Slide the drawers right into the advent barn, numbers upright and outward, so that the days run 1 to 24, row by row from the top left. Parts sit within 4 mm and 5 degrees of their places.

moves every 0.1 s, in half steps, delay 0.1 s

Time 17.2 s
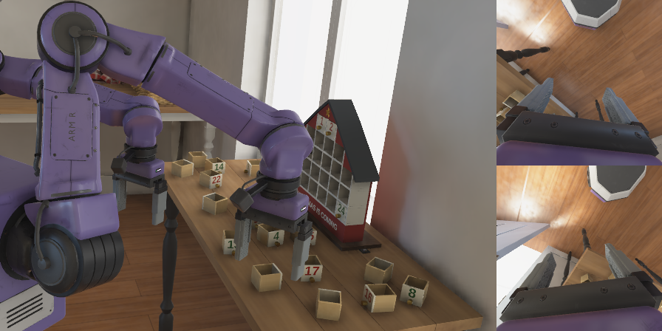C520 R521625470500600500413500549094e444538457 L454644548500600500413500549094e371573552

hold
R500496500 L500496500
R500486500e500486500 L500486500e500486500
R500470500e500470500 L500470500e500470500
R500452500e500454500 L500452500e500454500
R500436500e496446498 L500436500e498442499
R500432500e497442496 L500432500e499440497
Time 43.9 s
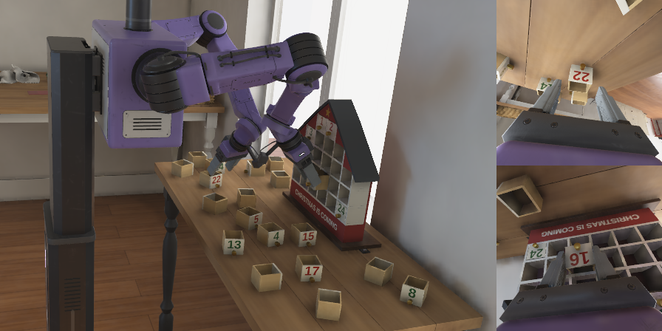C520 R560651649554582521464500593049e535555571 L491670706460582541429501430066e474561722

R525500508
R517500506500500500514
hold
hold
hold
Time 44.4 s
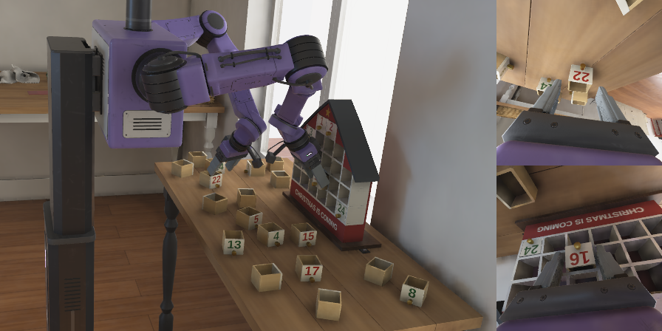C520 R564651651554582521464500593063e535556572 L491670706460582541429501430066e474561722

R494500499
R470500489
R446500484
R439498500
R451498526
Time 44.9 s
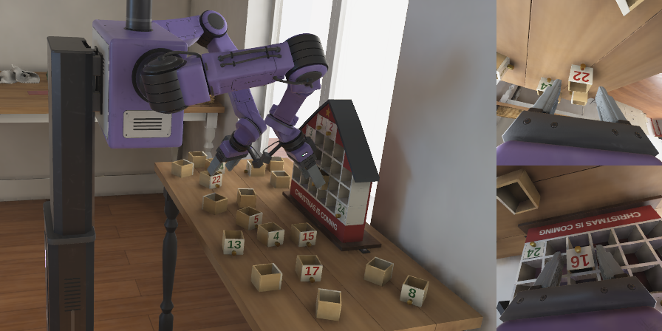C520 R560651649554582521464500593063e535555572 L491670706460582541429501430066e474561722

R490500542e494514533
R528502541e499522524
R549500532
R548500520
R530500511
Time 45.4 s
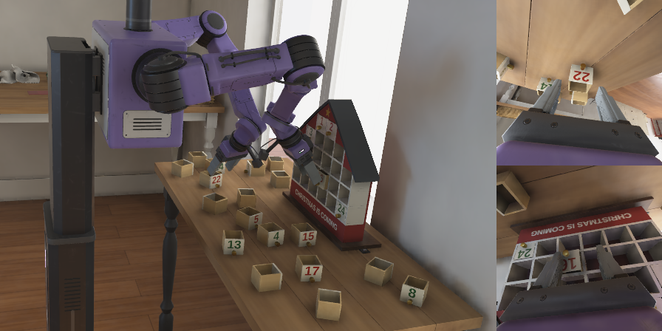C520 R560651656554582520464500593063e534556577 L491670706460582541429501430066e474561722

hold
hold
hold
hold
hold
R486500493500500500503 L495528504497496501500
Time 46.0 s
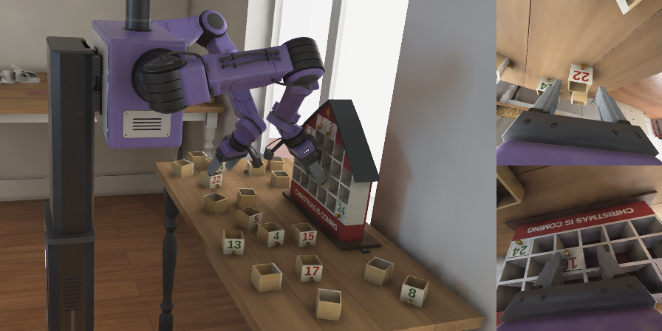C520 R563651657554582521464500593063e534557577 L491670706460582541429501430066e474562722

R469500486 L488554510497494501500
R453502478500494500500 L485568512
R450504475500486500500 L485562512500496500500
R458508468498474499500 L491540509
R470512462498462499500 L494522504500500500460
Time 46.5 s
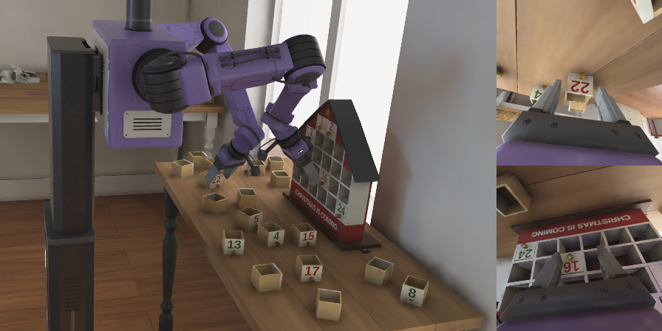C520 R557651654553582522462500592066e534556576 L489679707458582539431500428066e475568722

R478514460500454500500 L500508500500500500460
R481516459500450500500 L498504499500500500460
R481516459500448500500e509502426 L498502499500500500490
R481516459499448502500e506504427 L498500499498500499490
R482514460499448502500 L498482499498500499490
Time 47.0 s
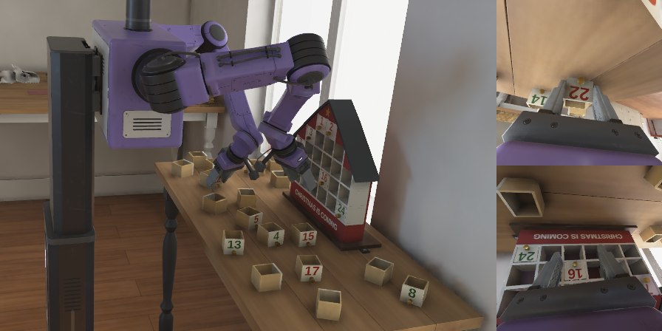C520 R552654647545582536437501578066e536554564 L488681708458582540431500428049e475570722

R483514458500448500500 L501458498
R482514457500448500500 L505430496500504500500
R480516456500448500500 L510416489500510500500
R478516455500448500500 L523428476502524501500
R480516456499448502500 L536450464502536501500
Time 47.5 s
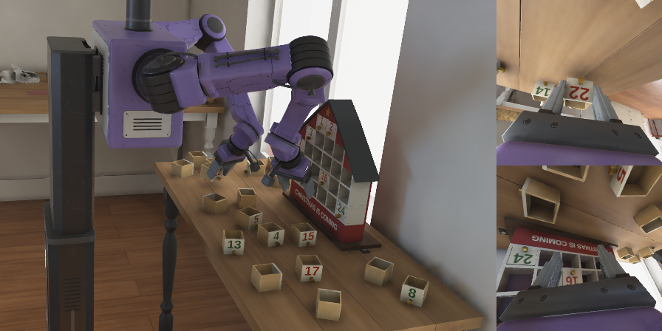C520 R549657639530582549414501551066e536553551 L489673707460582540429500429049e473563723

R478516455499448502500 L548474455502546501500
R481516454499448502500 L553488448500550500500
R481516454500448500500 L554494447500552500500
R479516453500448500500 L554496447500554500500
R479514453500448500500 L553496444500554500500
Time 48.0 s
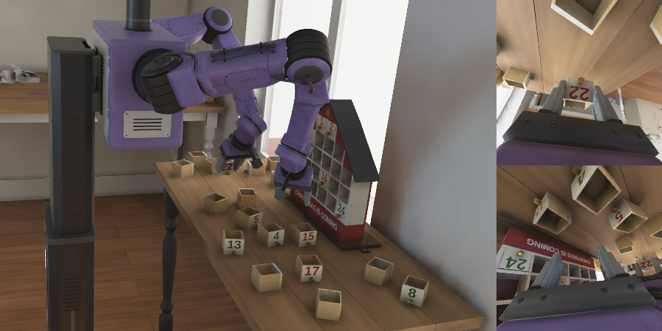C520 R545660630510582556402501517066e534550547 L497667699472582550412500452049e479558715

R480516452499450502500 L555498445500554500500
R480516452500448500500 L556498443500554500500
R480516452500448500500 L556498443498554499500
R480516452498448499500e499494511 L554496442498554499500
R479520449497448501500e502498514 L554496442498554499500
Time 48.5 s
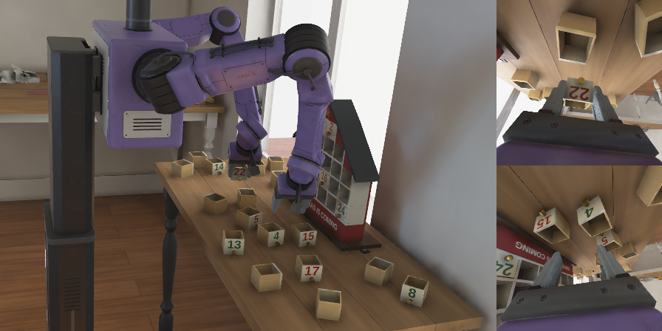C520 R541663621490582557402501482066e533548546 L508666688492582557401500487049e486557704

R480526452497450501500e505508516 L554496442500552500500
R482532452499452502500e508518511 L556496443501552498500
R486532461500462500500e508520511 L555496440500552500500
R490524475500474500500e507518508 L556496439500554500500
R493516487500486500500e504510506 L554496438500554500500
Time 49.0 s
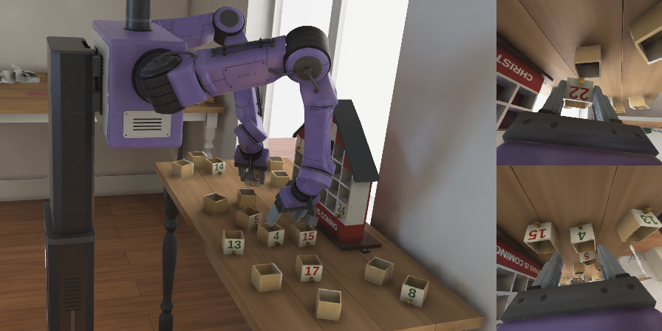C520 R537668611472582550413500451066e534549548 L519665677513582556403500522049e489555695

L553496440500554500500
L553498440498554499500
L554498438498554499500
L554496438498554499500
L554496438501554498500
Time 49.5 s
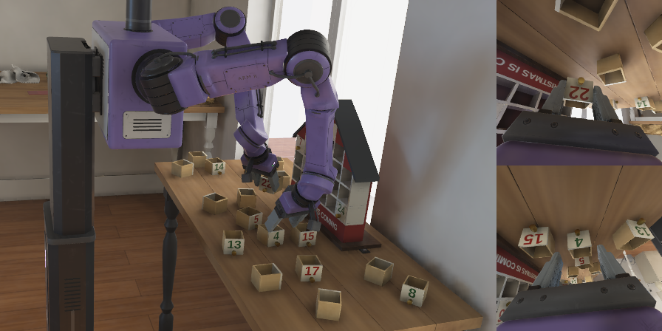C520 R536670610469582548416500446066e535551549 L530665665532582547417500556049e491555688

L552496437501552498500
L552496437501552498500
L554496438500552500500
L558496440498552499500
L565496452498546499500
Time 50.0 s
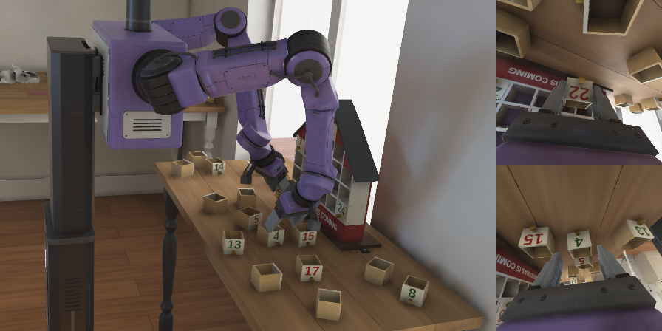C520 R536670610469582548416500446066e535551549 L540664653547582533442500581049e492555683

L570498468498538499500
L561498486500526500500
L546498499
L527498505
hold
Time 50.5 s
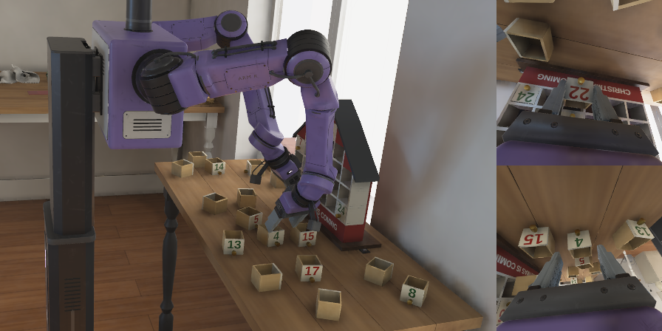C520 R537670610469582548416500446066e535551549 L552664647553582521463500593049e492557683

hold
hold
L500500500
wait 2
L504498500
L510498503
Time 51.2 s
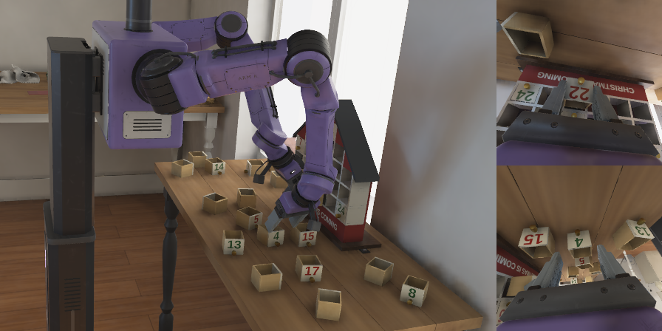C520 R537670610469582548416500446066e535551549 L554664647553582521464500593049e492557683

L519498507
L524500510
L521500508
hold
L505498503501502498500
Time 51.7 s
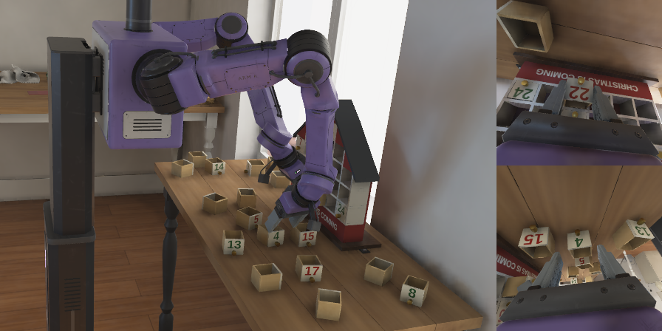C520 R537670610469582548416500446066e535551549 L558664648553582521464500593049e493558683

hold
hold
hold
L512500504
L524500510
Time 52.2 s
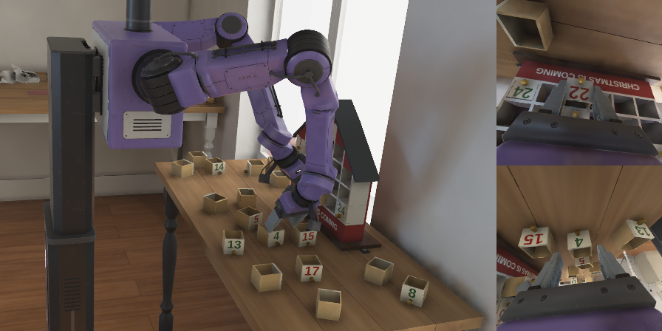C520 R537670610469582548416500446066e535551549 L558663648554582521465500594049e493558683

L532500512
L532500512
L524500510
L515500505500500500514
L507500504
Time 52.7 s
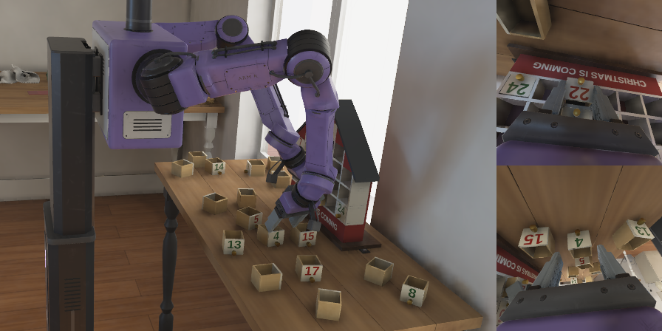C520 R537670610469582548416500446066e535551549 L563664651554582521465500594049e493560683

L504500502
hold
L496500498
L471500490
L446498484e497486505
L436498501e493478519
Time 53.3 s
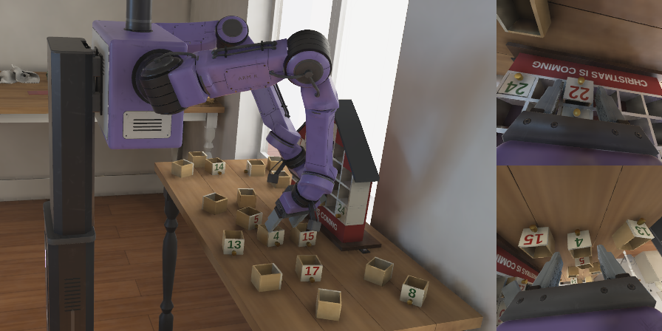C520 R537670610469582548416500446066e535551549 L563664650554582521464500593063e493560683

L448500527
L490500542
L527502543
L549500532
L547500522
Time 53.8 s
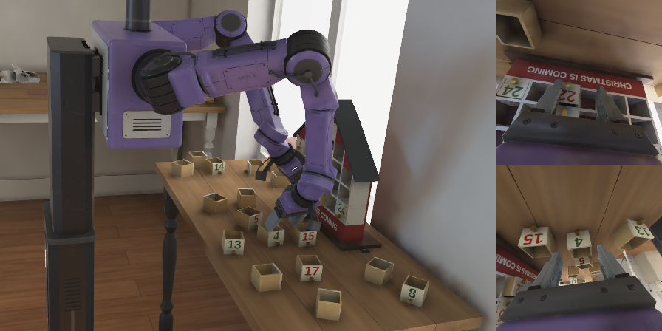C520 R536670610470582548416500446066e535551549 L557664654554582521465500594063e492557688

L532498512
hold
R500498500
hold
hold
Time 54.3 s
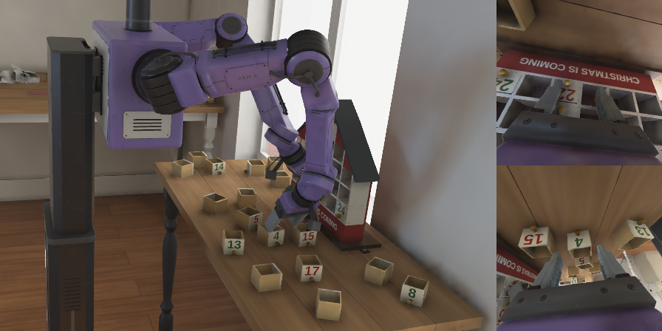C520 R536670610469582548416500446066e535551549 L563664657554582521465500594063e492559688

hold
R495528506 L483500494500498500503
R488554514 L465500489500500500500
R485568517 L449502485500504500500
R490560515500502500500 L446502491500512500500
R493542510 L449502503500526500500
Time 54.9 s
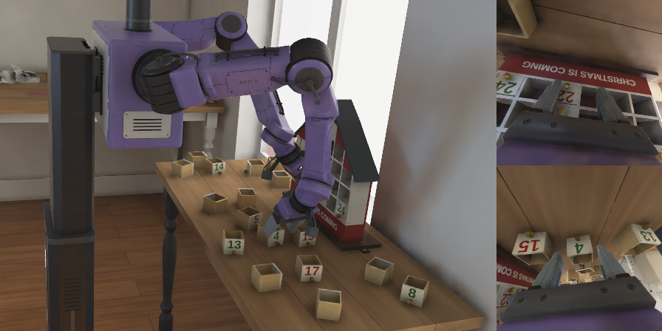C520 R535676611469582548416500446066e536556550 L559664656554582520465500594066e492558688

R495522504500502500460 L454502515500538500500
R498510504500500500460 L458502526500546500500
R499502502500500500460 L459504528500550500500
R499502502500500500490 L460504531500552500500
R500498500500500500490 L460504531499552502500
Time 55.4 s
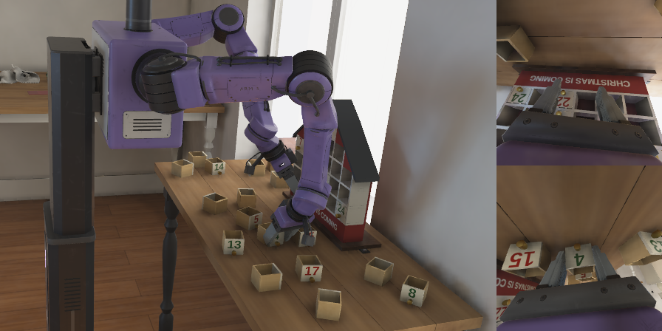C520 R535681613469582548416500446049e537561551 L550664658558581507488500599066e488553696

R500480500500500500490 L458504530499552502500
R499456502 L458504530500552500500
R502428505500504500500 L458504530500552500500
R505414512500510500500 L457504532500552500500
R516422526500522500500 L457504532500552500500
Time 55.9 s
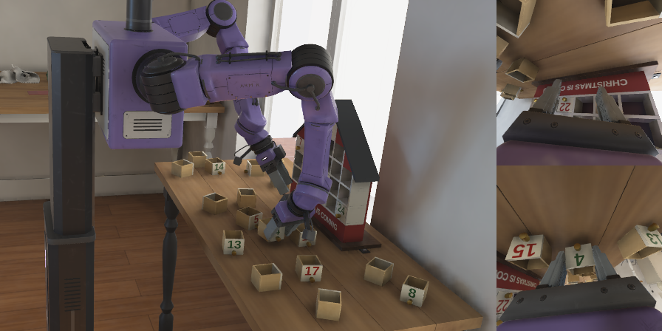C520 R535676613470582548415500447049e536556551 L542665664556582487523500597066e481552710

R524442541502534501500 L455504531500550500500
R530460551502544501500 L455504531500550500500
R532470557502548501500 L457504532500552500500
R531474558500550500500 L457504532500552500500
R528474559500550500500 L456502534500552500500
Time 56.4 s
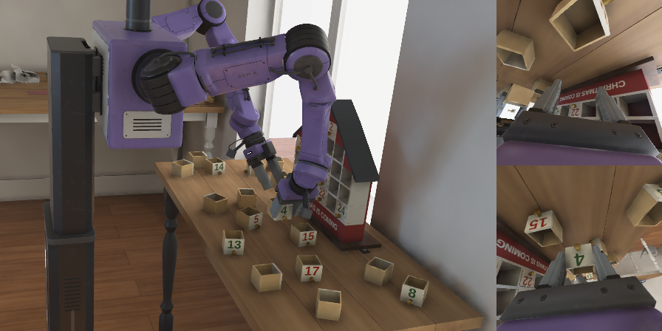C520 R539665620481582554406500466049e534548550 L534665670549582468555500584066e472552721

R526472558501550498500 L454502533500552500500
R525468557501552498500 L453502535500552500500
R521466556500552500500 L451504534499552502500
R519464555500552500500 L453504535499552502500e473508522
R516462553500550500500 L453506535500550500500e478508518
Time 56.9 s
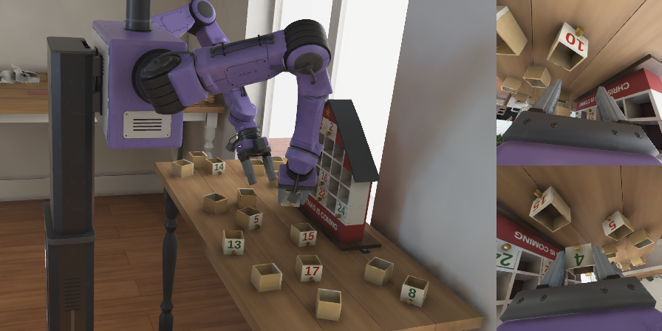C520 R544659632501582557400500501049e533546552 L525666677535581453581499559066e463554729

R512460551500550500500e497494514 L453508535500550500500e482510518
R510458547500550500500e497494514 L453514535500550500500e483516516
R506456546500550500500e497492519 L456520534502548501500e488522514
R502454544500550500500e495488527 L465522525502538501500e495522509
R501452543501550498500e491482536 L478518518500526500500e500518504
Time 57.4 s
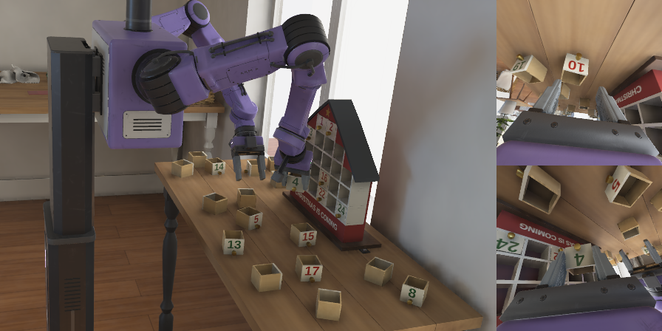C520 R547651642520582554406500534049e532544556 L516668683517582445596500528066e459556733

R498450539501550498500e488478541 L487512509e502512501
R494450538500550500500 L495506504500506500500e503504499
R491450536500550500500 Le499504502
R490450533500550500500
R486448531500550500500 L500500500
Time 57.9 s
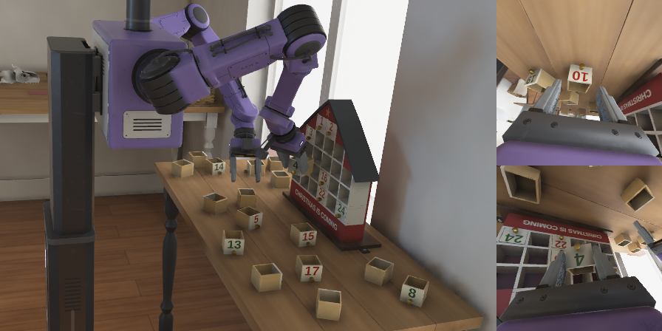C520 R546642650537582544423500564049e530539564 L513670686510582443599500517066e459558733

R485448529500550500500
R485446529500552500500
R488448528500550500500
R502454530500544500500
R517462529500534500500
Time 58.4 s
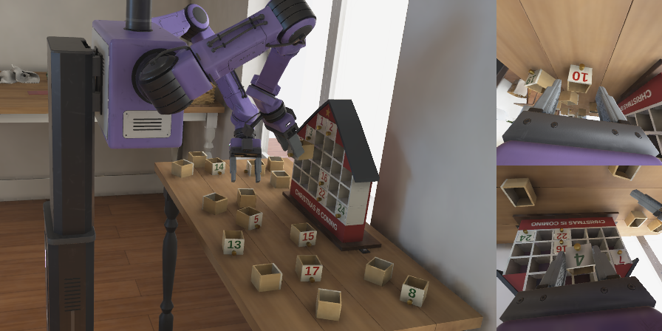C520 R544632655549582529449500586049e525533575 L513670686510582443599500517066e459559734

R528476525501522498500
R528486519
R522496509
R512498504
hold
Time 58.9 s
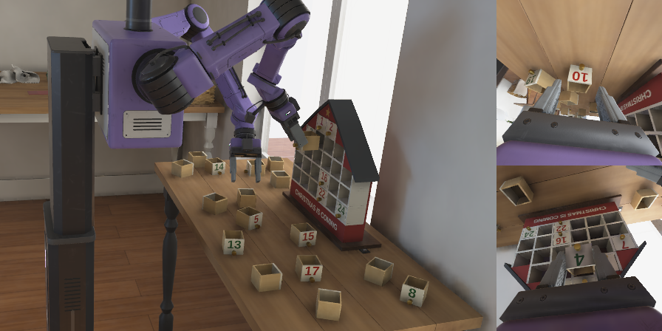C520 R548627660554582521464500593049e522533580 L513670686510582443599500517066e459559734

hold
R505498503500502500500
R512498506
R522500509
R529500510
R523500507
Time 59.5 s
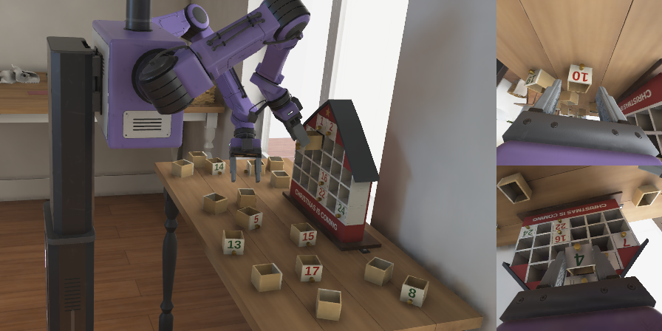C520 R550626661554582520464500593049e523534581 L513670686510582443599500517066e459559734

hold
hold
hold
hold
R511498505
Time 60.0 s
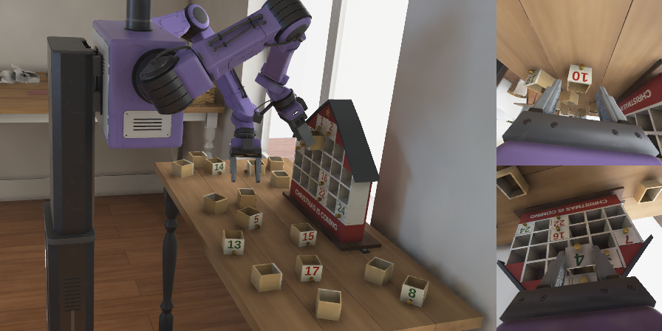C520 R553627662554582520464500593049e523535581 L513670686510582443599500517066e459559734

R524500510
R534500513
R534500513
R527500509
R517500506500500500514
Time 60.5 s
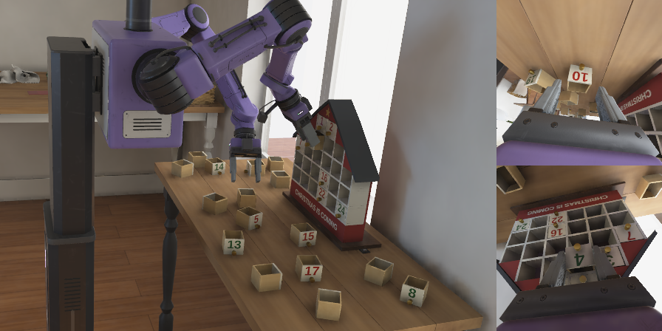C520 R557627664554582520464500593049e524536582 L513670686510582443599500517066e459559734

hold
hold
hold
R496500498
R472500488
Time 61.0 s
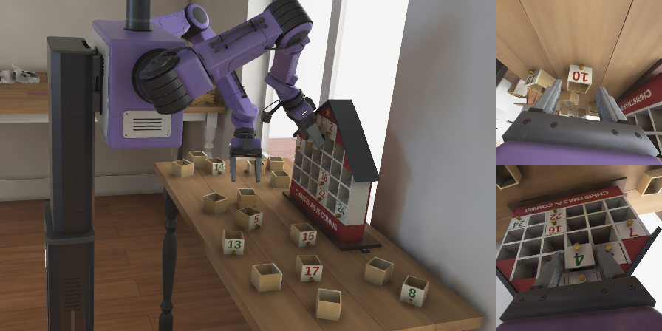C520 R559627664554582520465500593063e524537582 L513670686510582443599500517066e459559734

R449498476
R455498457
R481498445
R520500461
R549500487
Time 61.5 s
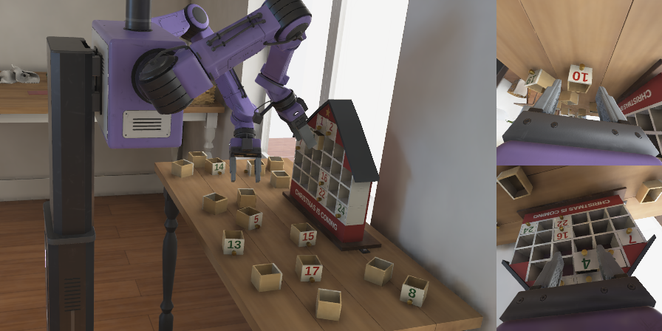C520 R553626658554582520464500593063e524534579 L513670686510582443599500517066e459559734

R556502508499500502500
R549500514
R530500511
hold
hold
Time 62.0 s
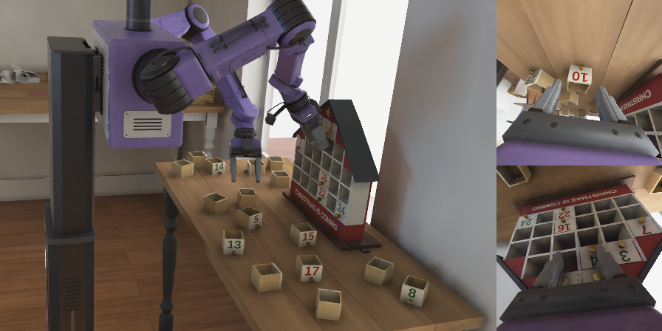C520 R562627659553582520465500593063e525536577 L513670686510582443599500517066e459559734

hold
hold
hold
R485500495500500500503 L502526492
R468500488 L503552486
R455506479500494500500 L503566481
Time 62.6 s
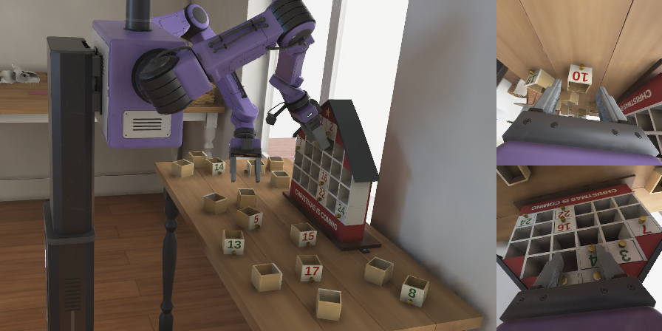C520 R562626659554582520464500593065e526536577 L513671685510582443599500517066e459559734

R455510473500488500500 L502560483
R471522465500474500500 L502540487
R486532461500464500500 L501522494500498500460
R499540457500454500500 L502508496500498500460
R502544456500450500500 L501502498500500500460
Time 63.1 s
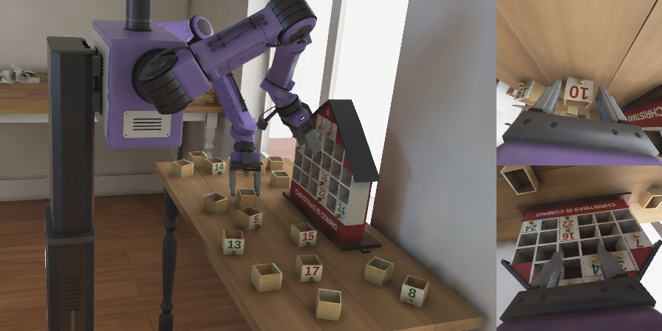C520 R555629654551582526454500589066e526534572 L513681683510582443599500517065e463567732

R505546455500450500500e525528425 L500502500500500500490
R502546456500448500500 L500498500500500500490
R502546456500448500500 L500480500500500500490
R503544454500448500500 L500456500
R503544454500450500500 L502428496500496500500
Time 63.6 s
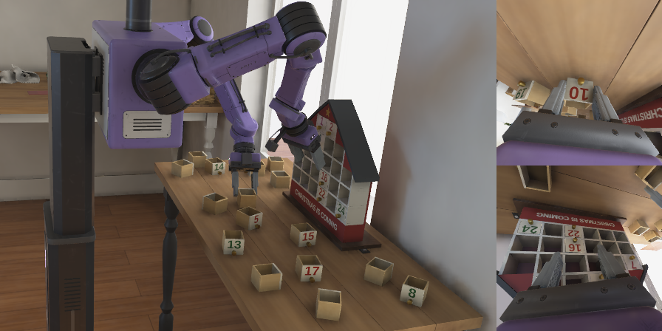C520 R556638645540582542427501568066e530539558 L513681683510582443598500518049e463567732

R503544454500450500500 L506412492500490500500
R503544454500450500500 L514418480500478500500
R503544454500448500500 L524434470500466500500
R504544453500448500500 L532454463499456502500
R504542453500448500500 L536464460499452502500
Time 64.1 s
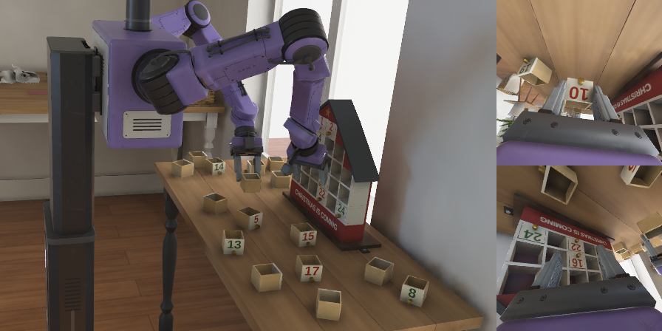C520 R556647636523582553408501539066e531541551 L515667680516582445596499527049e460555732

R502542452500448500500 L536470460500450500500
R503542450500450500500 L536470460500450500500
R501544449500450500500 L536470460500450500500
R501546449499450502500e511522528 L536470460500450500500
R501546449499448502500e513528527 L536472460500450500500
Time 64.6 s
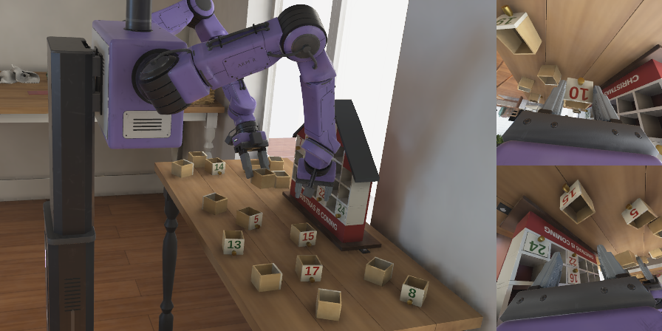C520 R557655627504582558400501506066e531540556 L522660672533582453582500557049e463548727

R501548449500448500500e515536523 L535472462500450500500
R501554449500448500500e520548514 L532472463500450500500
R502558452500452500500 L532472463500450500500
R502552461500462500500 L533472461501450498500e533474443
R500540473500476500500 L532472463501450498500e532474438
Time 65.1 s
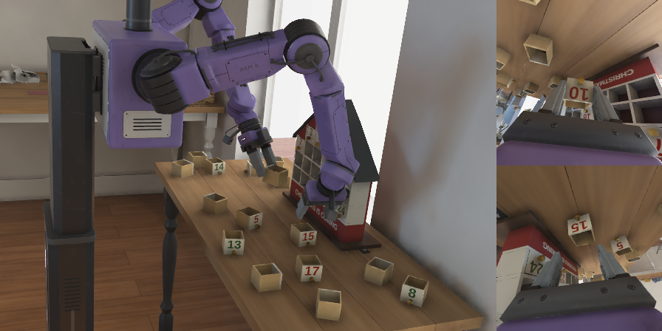C520 R558665617484582555404501471066e534547560 L529654665546582466558500581049e470540717

L532472463500450500500
R498510495498494499500 L530472464500450500500
L530472464500450500500
L530470464500450500500
R500500500500500500500 L530472464500450500500
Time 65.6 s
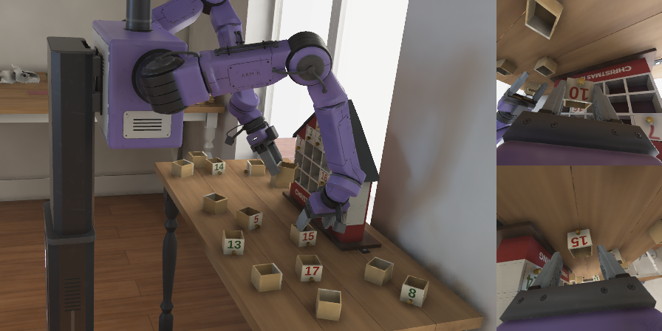C520 R558670614478582553408501460066e535552561 L536649658555582484528500596049e476534703

L530472464500450500500
L531472462501450498500e515484418
L530472464501450498500e512490423
L530472464500450500500e511496429
L533472465500452500500e511500434
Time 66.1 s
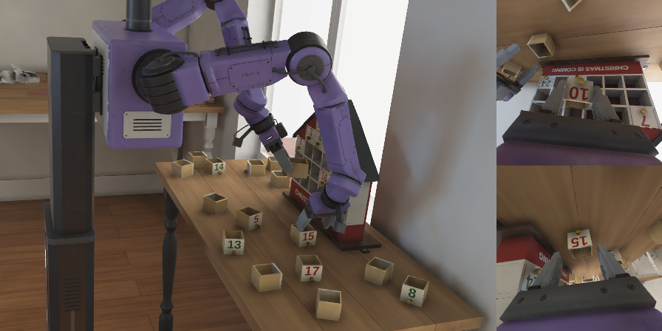C520 R558670614478582553408500460066e535552561 L542644651557582504493500600049e480530686

L542476474498458499500e513508448
L550480485498464499500
L548488498
L540494505500488500500
L526498506
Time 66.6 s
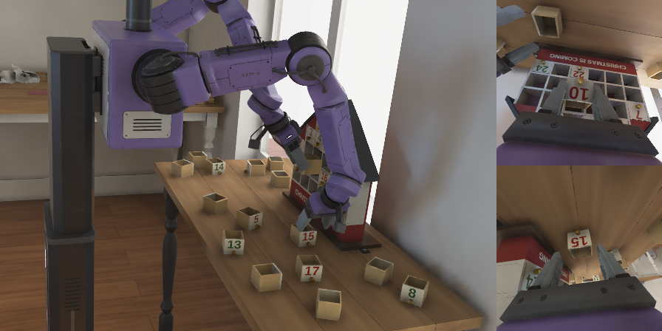C520 R558670614478582553408501460066e535552561 L550639646554582519466500594049e482532676

L513498505
hold
hold
hold
L504498502
L509498505
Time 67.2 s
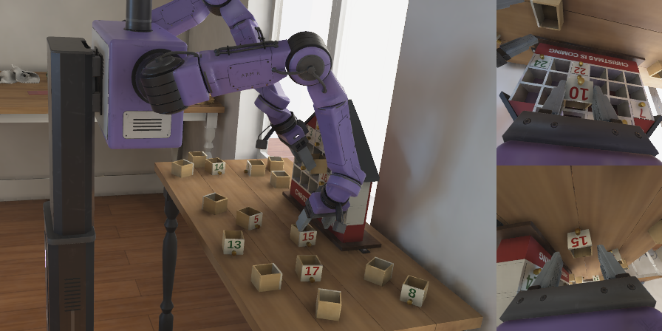C520 R558670614478582553408501460066e535552561 L554639647554582520464500593049e483533676

L518498509
L524500510
L522500509
hold
hold
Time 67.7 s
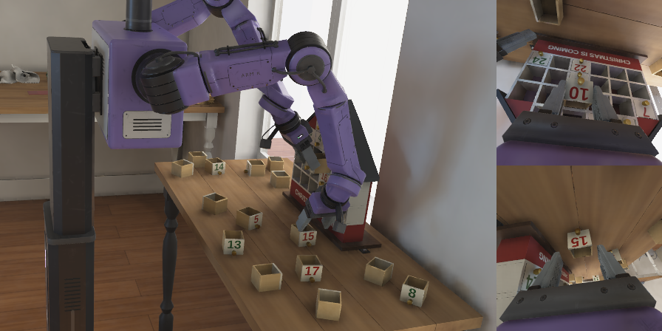C520 R558670614478582553408501460066e535552561 L557639648554582520465500594049e484534677

hold
hold
L513498505
L524498510
L533500515
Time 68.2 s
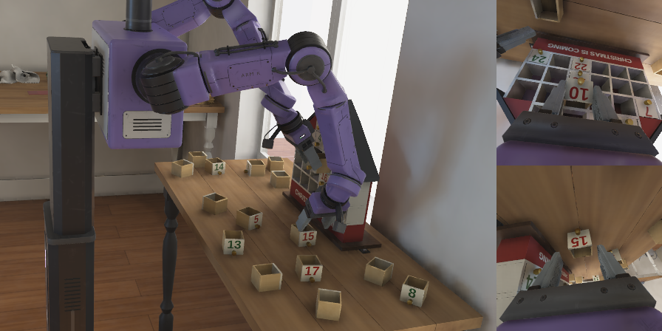C520 R558670614478582553408501460066e535552561 L558639649554582520464500593049e484535677

L533500515
L526500511
L517498506500500500514
hold
hold
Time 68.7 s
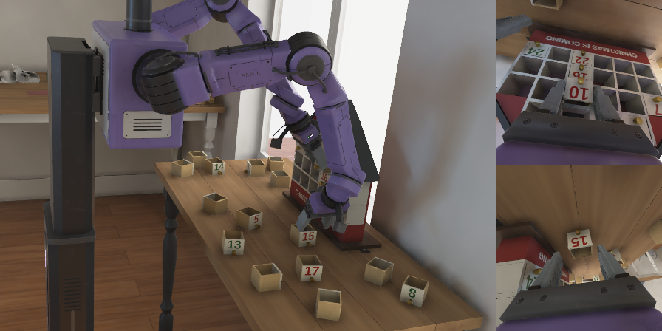C520 R558670614478582553408500460066e535552561 L564639651554582520465500594063e486537678

hold
L496500498
L471500490
L447500484
L438500502
L450498528
